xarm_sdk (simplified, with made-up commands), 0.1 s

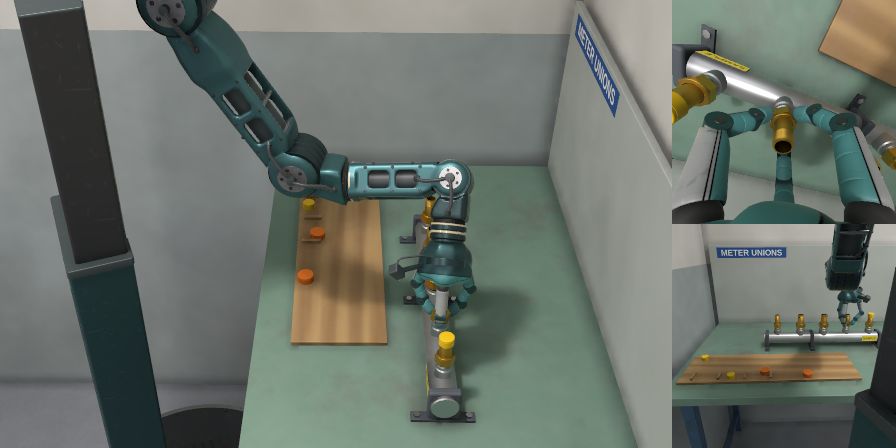R 422 -306 929, 0 0 -100, 51 86 0, 27, tips 0 -23 151, 18 11 152, -18 11 151. Base. Camera -158 -1288 1960, 29 75 -60, 93 -36 0
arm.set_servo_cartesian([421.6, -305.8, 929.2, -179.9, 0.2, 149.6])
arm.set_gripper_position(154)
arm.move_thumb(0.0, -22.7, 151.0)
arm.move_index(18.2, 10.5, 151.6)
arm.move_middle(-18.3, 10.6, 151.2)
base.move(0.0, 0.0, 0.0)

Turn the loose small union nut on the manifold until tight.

arm.set_servo_cartesian([421.6, -306.0, 929.0, -180.0, -0.2, 168.0])
arm.set_gripper_position(162)
arm.move_thumb(0.0, -23.8, 151.0)
arm.move_index(19.2, 11.0, 151.6)
arm.move_middle(-19.3, 11.1, 151.2)
base.move(0.1, 0.0, 0.0)
